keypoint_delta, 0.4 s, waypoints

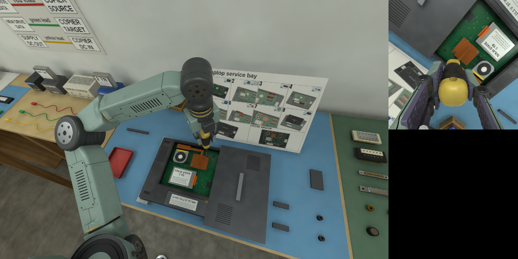R -23 498 294, 0 100 1, -91 1 -41, 31. Base. Camera 1562, -10 83 55, 99 12 0

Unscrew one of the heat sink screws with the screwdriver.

R498500500471501468529501530 B500500500
